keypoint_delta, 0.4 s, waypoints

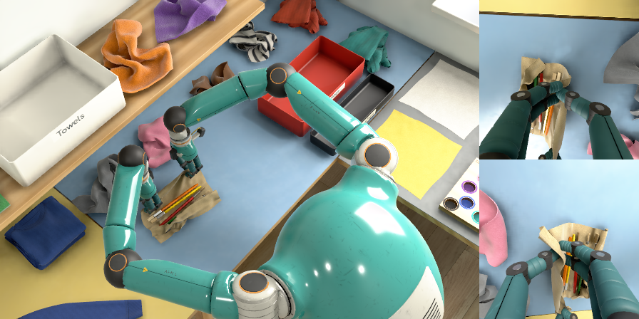R -212 1543 1038, 3 100 -4, 75 -5 -66, 0, tips 0 -5 143, 12 6 144, -12 6 145. L -323 1543 916, 2 100 -2, -76 3 65, 0, tips 0 4 143, 12 -3 144, -12 -6 145. Base. Camera 1614, -3 82 57, 100 4 0

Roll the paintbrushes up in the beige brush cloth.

R504495497500500501500500501t500508496i500492497m500492497 L503495497500500500500500500t500490495i500507497m500509496
